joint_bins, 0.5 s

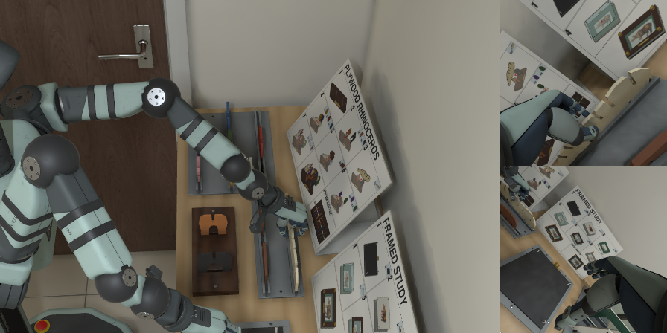R joints 156 -14 -45 126 -45 -4 -11, 454 -309 258, 0 0 -100, 100 0 0, 81, tips 13 -10 103, 18 89 104, 3 90 105, -11 90 102. L joints 102 2 48 62 41 5 -23, 661 57 64, 1 -1 -100, -100 0 -1, 10, tips 13 -23 104, 13 -55 106, 6 -37 62, -8 -34 55. Torso joints 726. Base. Camera 473 -968 1522, 5 65 -76, 100 -7 1

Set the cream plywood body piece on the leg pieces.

128 128 128 128 128 128 128 255 128 128 128 128 128 128 128 128 128 128 128 128 128 128 128 128 128 128 128 0 128 124 128 129 137 128 128 128 128 128 128 128 128 128 128 128
